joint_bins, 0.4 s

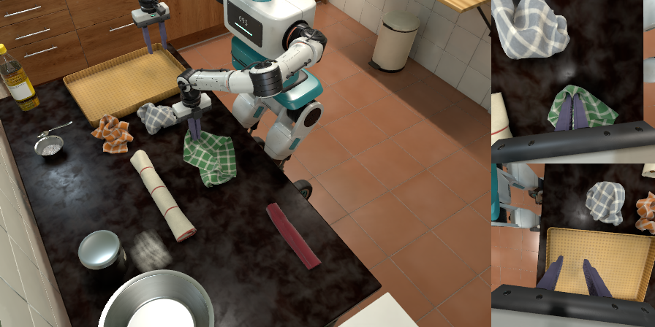R joints 97 63 -76 120 -77 105 -25, 370 -270 948, 0 0 -100, 100 -10 0, 50. L joints 105 24 -117 101 100 -67 -24, 440 93 794, 0 0 -100, -100 10 0, 4. Torso joints 275. Base. Camera 936 1050 1897, -39 -51 -77, -80 60 0

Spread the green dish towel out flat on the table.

128 128 128 128 128 128 128 99 137 131 137 129 138 116 125 88 128 128 128 128
